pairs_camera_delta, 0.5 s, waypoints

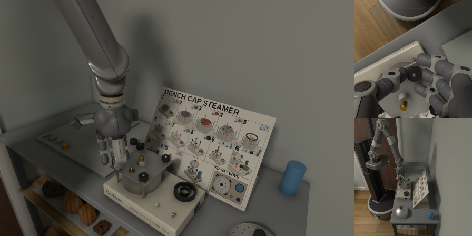R -176 120 625, -7 89 46, -44 -44 78, 22, tips 0 -21 175, 30 14 176, 0 24 178, -30 14 176. Base. Camera 1342, 7 -89 -45

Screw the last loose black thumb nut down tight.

position x=-2 y=+0 z=+0 rotation rx=-4.3 ry=+54.2 rz=+27.8 grip=-14 thumb thumb_x=+0 thumb_y=+4 thumb_z=-1 index index_x=+0 index_y=+4 index_z=+1 middle middle_x=+0 middle_y=-7 middle_z=-1 ring ring_x=+0 ring_y=+4 ring_z=+1 | base forward=+0 left=+0 turn_left=+0.0
